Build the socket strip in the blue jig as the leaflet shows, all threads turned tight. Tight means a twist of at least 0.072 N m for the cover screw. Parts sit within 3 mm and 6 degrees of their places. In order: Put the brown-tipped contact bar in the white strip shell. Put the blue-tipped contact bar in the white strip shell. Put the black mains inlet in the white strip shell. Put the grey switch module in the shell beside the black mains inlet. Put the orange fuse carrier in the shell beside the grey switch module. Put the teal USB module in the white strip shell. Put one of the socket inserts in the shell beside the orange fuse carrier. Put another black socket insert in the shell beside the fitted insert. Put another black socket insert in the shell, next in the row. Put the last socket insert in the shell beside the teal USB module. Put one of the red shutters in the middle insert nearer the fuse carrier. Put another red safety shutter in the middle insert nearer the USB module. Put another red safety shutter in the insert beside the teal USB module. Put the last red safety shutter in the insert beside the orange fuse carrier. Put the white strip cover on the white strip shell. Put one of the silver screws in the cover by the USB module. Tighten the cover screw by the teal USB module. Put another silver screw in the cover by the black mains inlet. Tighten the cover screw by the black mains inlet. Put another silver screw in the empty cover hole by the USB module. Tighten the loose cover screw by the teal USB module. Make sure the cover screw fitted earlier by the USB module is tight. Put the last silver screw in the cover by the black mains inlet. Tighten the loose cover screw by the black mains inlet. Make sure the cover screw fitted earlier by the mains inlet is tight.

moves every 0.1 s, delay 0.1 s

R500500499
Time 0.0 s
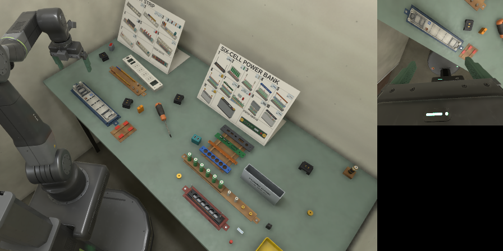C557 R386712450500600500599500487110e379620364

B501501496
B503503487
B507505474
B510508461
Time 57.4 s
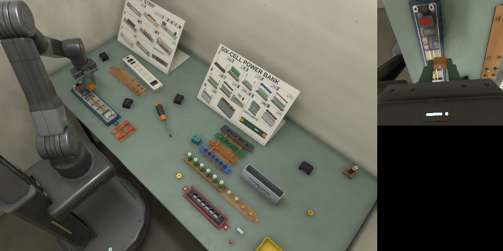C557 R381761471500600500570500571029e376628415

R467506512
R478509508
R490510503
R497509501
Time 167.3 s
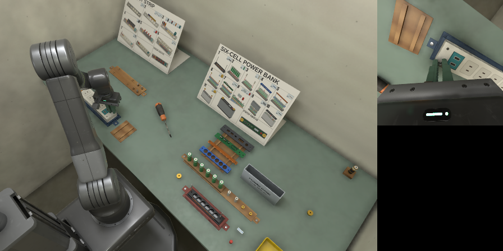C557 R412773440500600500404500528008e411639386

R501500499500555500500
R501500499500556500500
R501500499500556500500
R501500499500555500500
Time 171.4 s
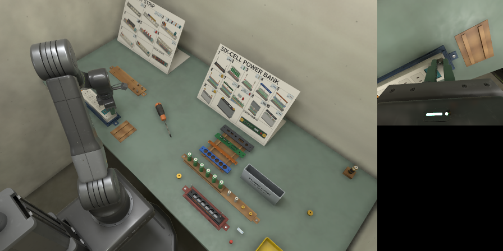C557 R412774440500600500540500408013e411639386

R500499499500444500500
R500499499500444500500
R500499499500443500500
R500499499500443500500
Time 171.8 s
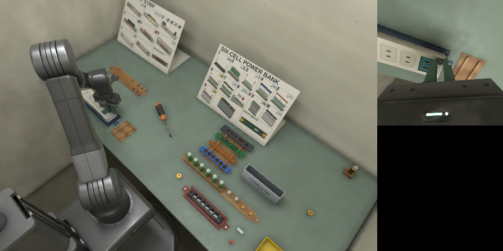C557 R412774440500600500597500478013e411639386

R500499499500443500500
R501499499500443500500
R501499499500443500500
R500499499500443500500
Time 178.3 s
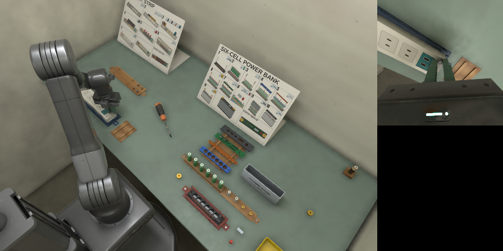C557 R412773439500600500599500488013e411639386

R500499499500443500500
R500500499500443500500
R500500499500443500500
R501499499500443500500
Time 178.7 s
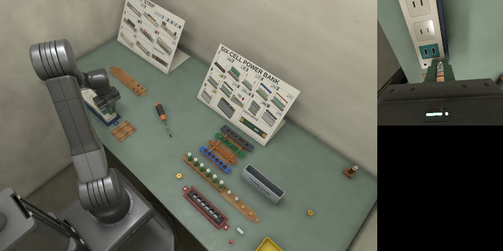C557 R412773439500600500575500566013e410639386

R501499499500443500500
R500499500500443500500
R500500500500443500500
R500500499501443500500
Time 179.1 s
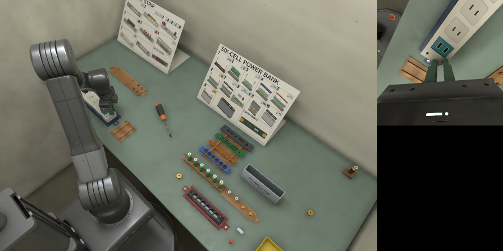C557 R412773439500600500491500600013e411639386

R501499499501444500487
R501499499500444500500
R500499499500447500500
R500500499500466500500
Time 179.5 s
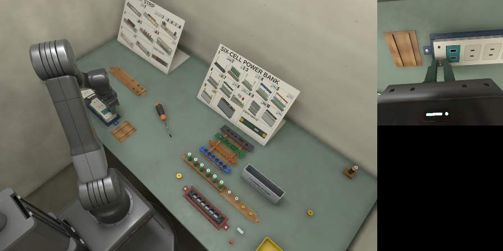C557 R412773439500600500420500560013e411639386

R500499499500491500500
R500499499500521500500
R500500499500544500500
R500500499500555500500
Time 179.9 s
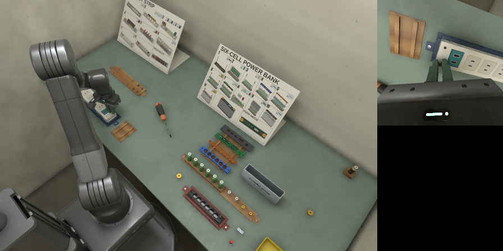C557 R412773439500600500408500539008e410639386

R500499499500557500500
R500500499500557500500
R500500499500557500500
R500500499500557500500
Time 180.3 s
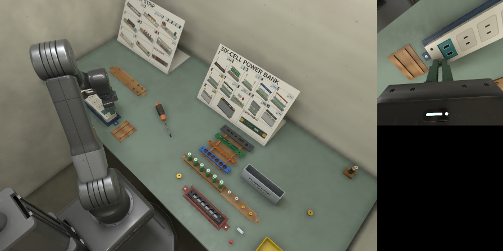C557 R412773439500600500463500593008e410639386

R501500499500557500500
R501500498500557500500
R500500498500557500500
R500500498500557500500
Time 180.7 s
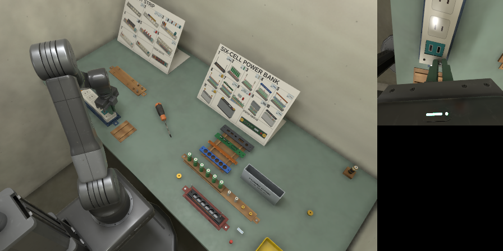C557 R412773440500600500545500590008e410639386

R500500498500557500500
R500500498500557500500
R500500498500556500500
R500500498500556500500
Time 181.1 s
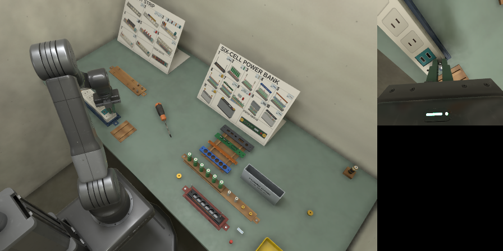C557 R412774440500600500599500516008e410639386

R500500498500557501500
R500500498500557501500
R499500498500557501500
R499500498500557500500
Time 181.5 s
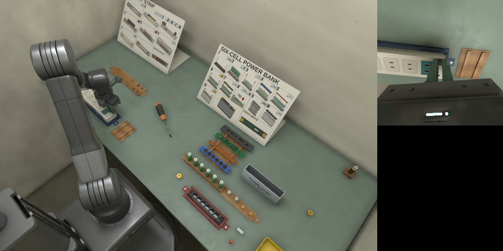C557 R412774440500600500578500438008e411639386

R499500498500557500500
R499500498500557501500
R499500498500556501500
R499500498500556501500
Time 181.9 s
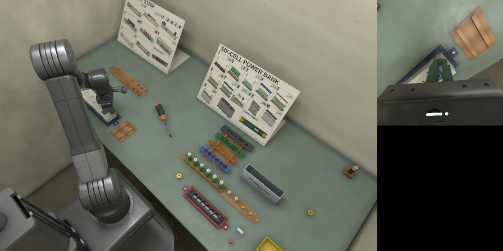C557 R412774439501600500516500401008e410639386

R499499499500557500510
R499499499500557500505
R499499499500553501500
R499500499500534501500
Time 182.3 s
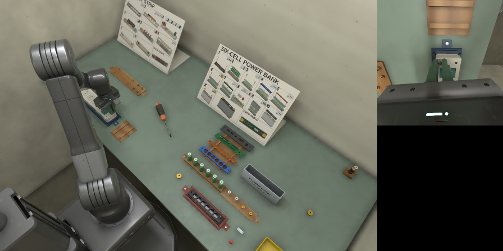C557 R412774439501600500430500429008e410639386

hold
hold
R501499499
hold
hold
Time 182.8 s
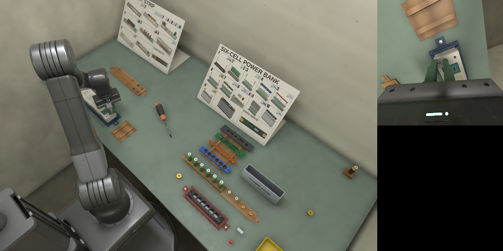C557 R411774439500600500412500452013e410639386

hold
R500499499501477500500
R500499499501454500500
R500499499500444500500
R501499499500443500500
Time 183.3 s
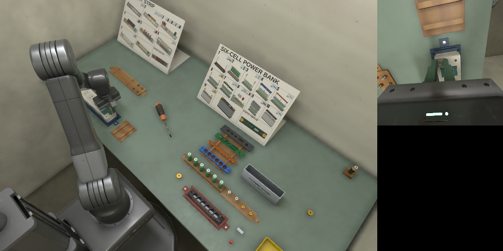C557 R411774439500600500432500427013e410639386

R501500499500443500500
R500500499500443500500
R500499500500443500500
R500499500500443500500
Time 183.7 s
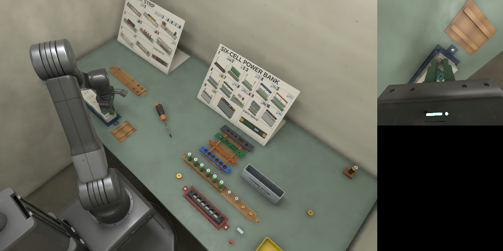C557 R412774439500600500509500400013e410639386

R501499499500443500500
R501500499500443500500
R501499499500444500500
R500499499500444500500
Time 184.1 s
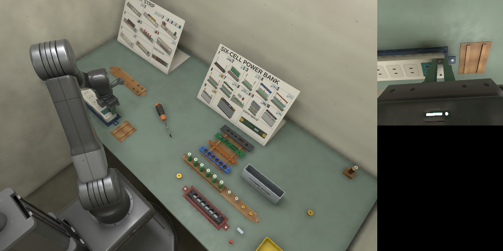C557 R412773439500600500574500432013e411639386

R500499499500443500500
R500500499500443500500
R501500499500443500500
R501499499500443500500
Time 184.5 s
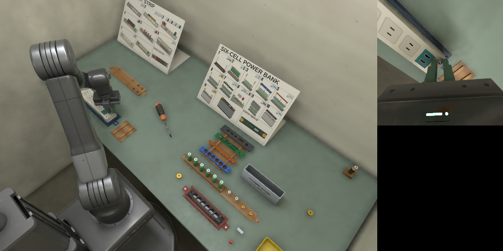C557 R412774439500600500598500519013e411639386

R500499499500443500500
R500499500501444500500
R500499500501444500500
R501499499500443500500
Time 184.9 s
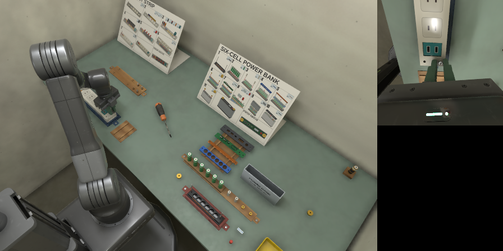C557 R412773439500600500560500580013e411639386

R501500499500443500500
R500500499500443500500
R500499499500443500500
R500499499500443500487
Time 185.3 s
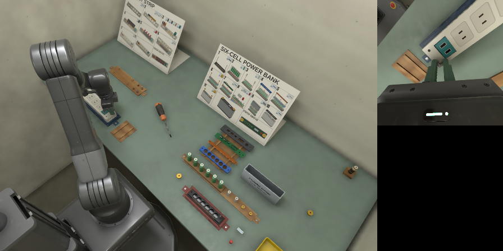C557 R412774439500600500481500598013e411639386

R501499499500443500500
R501500499500447500500
R500500499501467500500
R500500499501491500500
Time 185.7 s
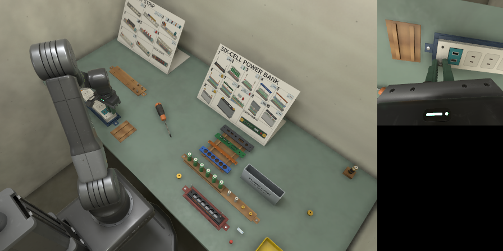C557 R412773439500600500414500552010e411639386

R500500499500521500500
R500500499500545500500
R500500499500555500500
R501500499500556500500
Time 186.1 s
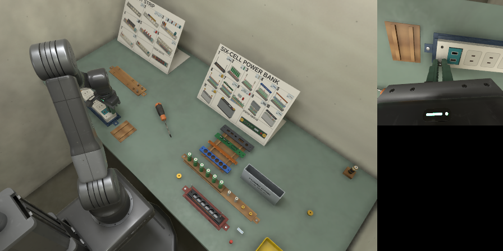C557 R412773439500600500422500563008e410639386

R501500499500557501500
R501500499500557500500
R501500499500557500500
R501500499500557500500
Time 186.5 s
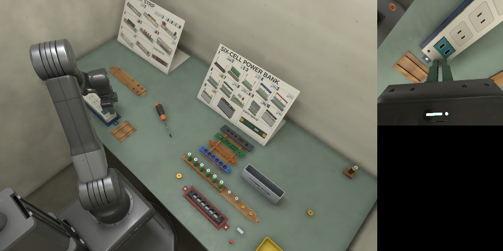C557 R412773439500600500484500599008e411639386

R501500499500557500500
R501500498500557500500
R501500498500557500500
R500500498499557500500
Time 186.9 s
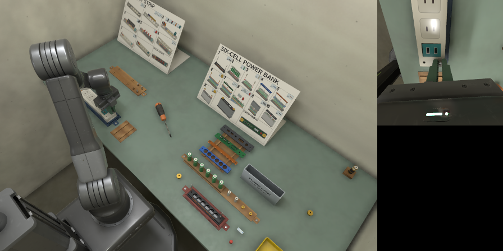C557 R412773440500600501570500571008e411639386

R500500498499557500500
R500500498500556500500
R500500498500556500500
R500500498500557500500
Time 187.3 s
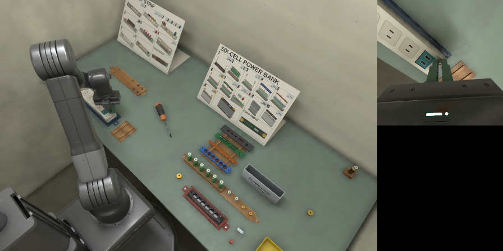C557 R412773440500600500600500496008e410639386

R500500498500557501500
R500500498500557501500
R500500498500557500500
R500500498500557500500
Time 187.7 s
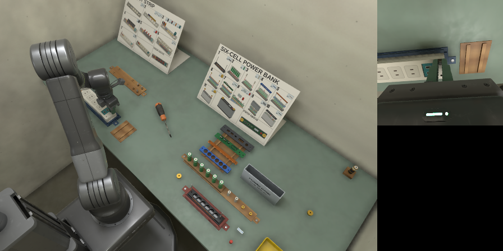C557 R412773440500600500571500430008e411639386

R500500498500557500500
R500500499500557501500
R499500499500557501500
R499500499500557500510
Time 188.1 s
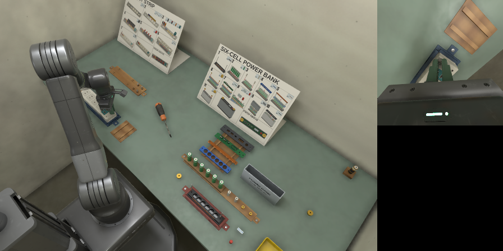C557 R412774439500600500495500400008e411639386

R499500499500556500505
R500500499500553500500
R500500499500534500500
hold
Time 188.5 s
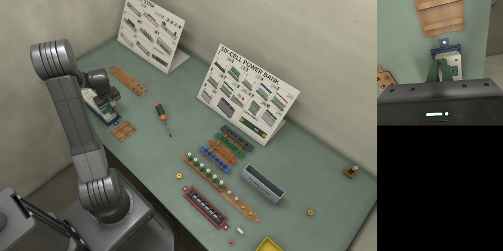C557 R412774439500600500423500436007e410639386

hold
hold
R500499499501500500500
hold
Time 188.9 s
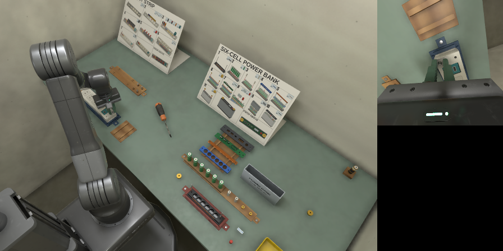C557 R412774439500600500412500453012e410639386

hold
hold
R501499500500477500500
R500499499500454500500
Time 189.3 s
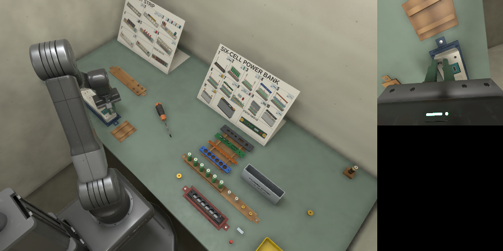C557 R412774439500600500414500450012e410639386

R500499499500444500500
R500500499500444500500
R501500499500444500500
R501499499500444500500
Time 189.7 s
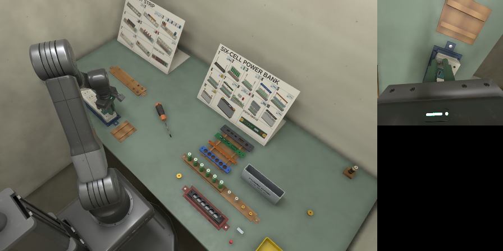C557 R412774439500600500467501406012e410639386

R500499499500444500500
R500499499500444500500
R500500499500444500500
R501499499500444500500
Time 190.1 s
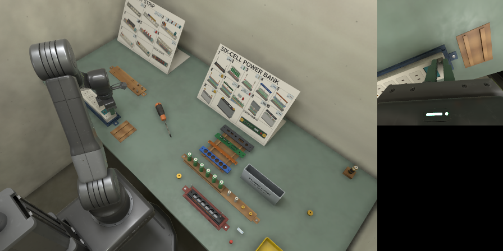C557 R412773439500600501556500417012e410639386

R500499499500444500500
R500499499500443500500
R500500499500443499500
R501500500500444499500
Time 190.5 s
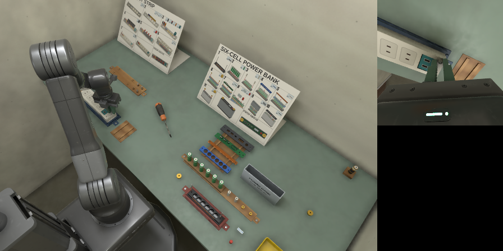C557 R412773439500600500599500485012e411639386

R500499499500444500500
R500499499500444500500
R501499499500444500500
R501500499500444500500
